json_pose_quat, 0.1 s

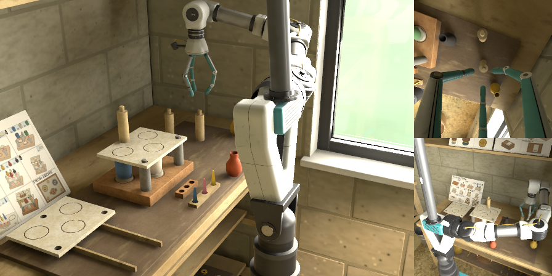R 507 -485 213, 0 0 -100, -20 -98 0, 49, tips 0 -31 199, 28 15 199, -27 15 199. Base. Camera -429 1189 887, 43 -80 -41, -88 -47 -2
{"arm": {"position": [0.507, -0.485, 0.213], "rotation": [0.002, -0.995, 0.101, 0.001], "gripper": 0.049, "thumb": [0.000, -0.031, 0.199], "index": [0.028, 0.015, 0.199], "middle": [-0.027, 0.015, 0.199]}, "base": [0.000, 0.000, 0.000]}

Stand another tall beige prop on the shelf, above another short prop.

{"arm": {"position": [0.507, -0.490, 0.169], "rotation": [0.000, -0.994, 0.105, 0.000]}}
